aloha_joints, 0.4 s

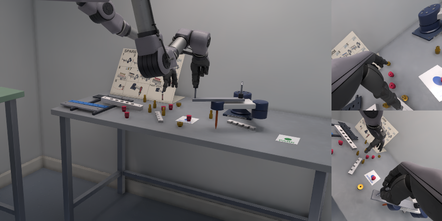R joints -5 14 113 24 -72 -15, 447 -296 220, 0 0 -100, 94 35 0, 15, tips 15 31 124, 22 60 125, 5 62 125, -12 43 56, -28 40 51. L joints 49 -23 15 138 35 -139, 615 -91 141, 0 0 -100, -100 0 0, 96, tips 15 12 123, 26 -105 124, 5 -106 125, -16 -106 122, -40 -102 103. Torso joints 634. Base. Camera -1060 -902 564, 86 42 -28, 45 -89 3
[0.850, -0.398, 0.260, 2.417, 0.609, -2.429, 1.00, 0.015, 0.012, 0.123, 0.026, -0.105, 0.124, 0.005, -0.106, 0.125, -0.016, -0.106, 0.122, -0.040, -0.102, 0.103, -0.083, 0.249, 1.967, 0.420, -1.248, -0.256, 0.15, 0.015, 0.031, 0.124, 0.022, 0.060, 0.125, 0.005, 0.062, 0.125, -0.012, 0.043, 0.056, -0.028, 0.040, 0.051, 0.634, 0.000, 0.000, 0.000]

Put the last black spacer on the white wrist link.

[0.849, -0.398, 0.262, 2.418, 0.610, -2.430, 1.00, 0.015, 0.012, 0.123, 0.026, -0.105, 0.124, 0.005, -0.106, 0.125, -0.016, -0.106, 0.122, -0.040, -0.102, 0.103, -0.089, 0.227, 1.889, 0.413, -1.175, -0.298, 0.00, 0.016, 0.039, 0.122, 0.022, 0.058, 0.124, 0.005, 0.057, 0.123, -0.012, 0.043, 0.056, -0.027, 0.040, 0.051, 0.634, 0.000, 0.000, 0.000]
